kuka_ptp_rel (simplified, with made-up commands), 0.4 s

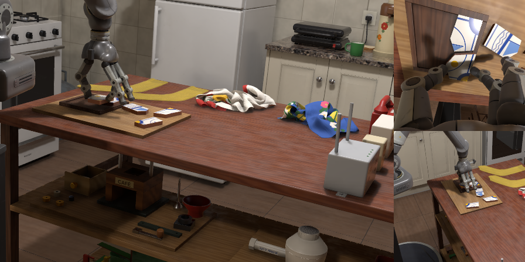R joints 3 32 -16 118 4 37 60, 511 -143 67, -1 -2 -100, -13 -99 2, 51, tips 0 -39 176, 30 100 174, 0 35 178, -30 100 174. Torso joints 821. Camera -1313 -793 560, 94 16 -30, 20 -98 8

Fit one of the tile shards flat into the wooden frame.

PTP_REL {A1 -0.19, A2 0.52, A3 0.05, A4 0.34, A5 0.40, A6 -1.53, A7 0.15}
GRIP(36.2)
